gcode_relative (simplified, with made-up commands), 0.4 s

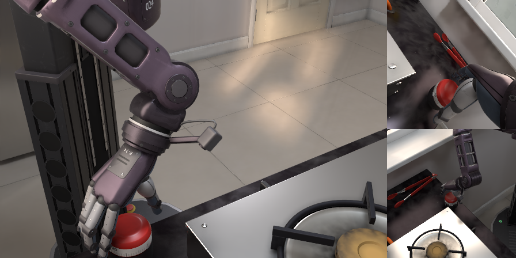R 249 -496 57, 0 0 -100, -46 -89 0, 81, tips 13 -12 102, 18 89 104, 3 89 105, -11 87 102, -23 88 86. Camera 437 -878 491, -21 81 -55, 97 25 0

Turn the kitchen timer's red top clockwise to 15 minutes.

G91 G1 X0.1 Y1.4 Z65.5
M100 (ring) -0.1 1.6 0.3
